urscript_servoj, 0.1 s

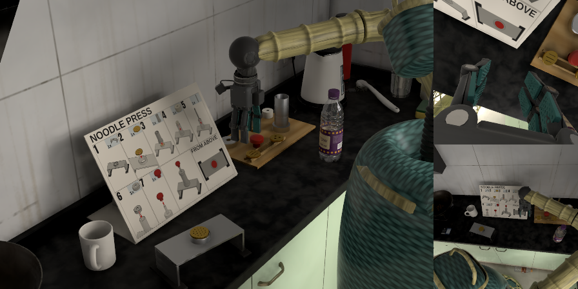R joints 116 35 76 109 -69 -85 -132, 668 -51 973, 0 0 -100, 38 -93 0, 60. Torso joints 500. Base. Camera -529 912 1770, 71 -51 -48, -60 -80 -3
servoj([2.0227, 0.6107, 1.3298, 1.9005, -1.2094, -1.4823, -2.2980])
rq_move(117)
set_torso([0.500])
set_base([0.000, 0.000, 0.0000])

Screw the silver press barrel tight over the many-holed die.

servoj([2.0232, 0.6658, 1.3083, 1.8632, -1.2265, -1.4988, -2.3451])
set_base([0.000, 0.000, -0.0002])
